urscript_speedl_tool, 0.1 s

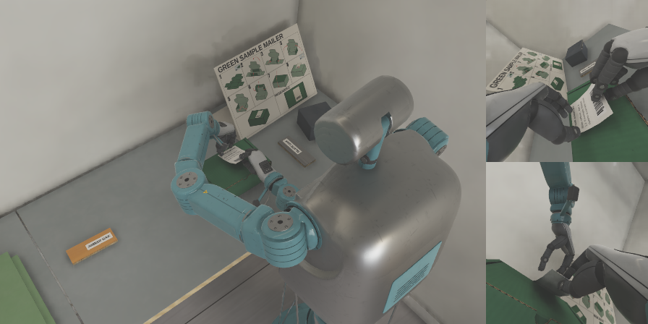R 12 1233 1091, -52 53 67, -23 -84 49, 0, tips 15 40 124, 17 51 125, 6 44 64. L -48 1231 1132, 0 100 0, -53 0 -85, 30, tips 15 -25 124, 21 -69 125, 4 -69 126. Base. Camera 2181, 1 75 66, 100 -1 0

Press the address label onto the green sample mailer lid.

speedl(in_tool([-0.004, -0.056, 0.007, 0.47, -0.05, 0.00]), a=5) # right
rq_move(255) # right
set_thumb([0.000, 0.000, 0.000]) # right
set_index([0.000, 0.000, 0.000]) # right
set_middle([0.000, 0.000, 0.000]) # right
speedl(in_tool([0.010, -0.023, 0.013, 0.00, 0.00, 0.00]), a=5) # left
rq_move(176) # left
set_thumb([0.000, 0.000, 0.000]) # left
set_index([0.000, 0.000, 0.000]) # left
set_middle([0.000, 0.000, 0.000]) # left
set_base([0.000, 0.000, 0.00])
